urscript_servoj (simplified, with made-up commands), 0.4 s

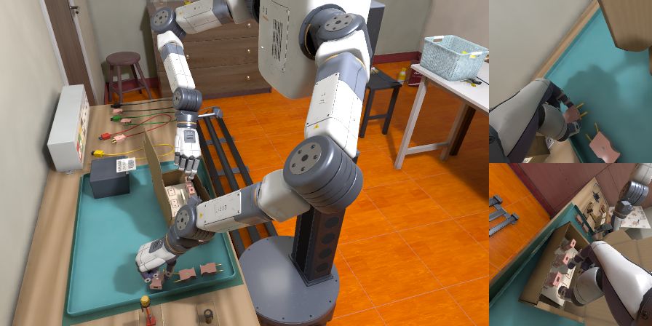R joints 68 38 -115 117 30 -32 14, 382 -34 99, 26 -3 -97, 3 100 -2, 23, tips 15 21 124, 15 73 125, 6 44 74, -10 40 66, -22 40 59. L joints 63 53 -110 91 20 -24 67, 535 268 39, 4 3 -100, -93 38 -2, 14, tips 15 -26 124, 15 -66 126, 7 -44 64, -10 -42 57, -21 -40 52. Torso joints 843. Base. Camera 540 865 792, -29 -75 -59, -94 35 1
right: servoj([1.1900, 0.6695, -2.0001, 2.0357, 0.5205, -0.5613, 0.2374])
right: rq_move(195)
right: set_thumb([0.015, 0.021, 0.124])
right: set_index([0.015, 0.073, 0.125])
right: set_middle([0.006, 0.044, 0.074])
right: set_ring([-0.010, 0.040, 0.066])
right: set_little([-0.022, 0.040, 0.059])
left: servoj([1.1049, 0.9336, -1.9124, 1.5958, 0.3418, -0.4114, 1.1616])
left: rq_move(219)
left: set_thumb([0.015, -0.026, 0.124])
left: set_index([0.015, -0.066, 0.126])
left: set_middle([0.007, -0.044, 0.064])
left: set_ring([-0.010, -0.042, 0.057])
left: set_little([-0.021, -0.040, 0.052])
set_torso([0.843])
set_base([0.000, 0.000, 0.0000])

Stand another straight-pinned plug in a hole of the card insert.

right: servoj([1.4343, 0.4093, -2.0783, 1.9805, 0.9957, -0.6756, 0.1592])
right: rq_move(196)
right: set_middle([0.006, 0.043, 0.074])
right: set_little([-0.021, 0.039, 0.059])
left: servoj([0.8673, 1.0541, -1.7981, 1.9725, -0.2496, -0.7751, 1.3421])
left: rq_move(254)
left: set_thumb([0.016, -0.041, 0.120])
left: set_index([0.017, -0.051, 0.122])
left: set_middle([0.007, -0.045, 0.063])
left: set_ring([-0.010, -0.042, 0.056])
left: set_little([-0.021, -0.041, 0.051])
set_base([0.000, 0.000, 0.0002])
